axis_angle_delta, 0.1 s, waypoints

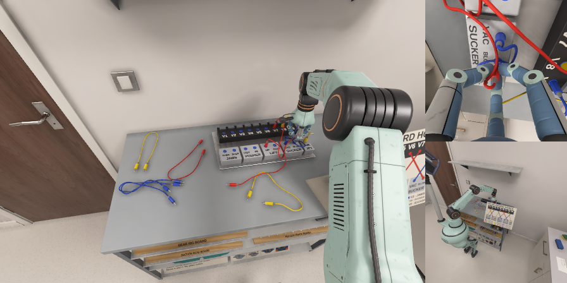R 571 -224 944, -9 -8 -99, 92 -38 -6, 6, tips 0 -11 147, 9 7 147, -9 6 147. Base. Camera 52 202 1523, 67 -7 -74, -10 -99 0

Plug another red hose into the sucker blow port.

position: -0.6 -0.9 -0.5; gripper: 1.7; thumb: 0.0 2.2 -1.3; index: -2.7 -1.7 -2.1; middle: 2.6 -1.6 -2.1
base: 0.0 0.0 0.0
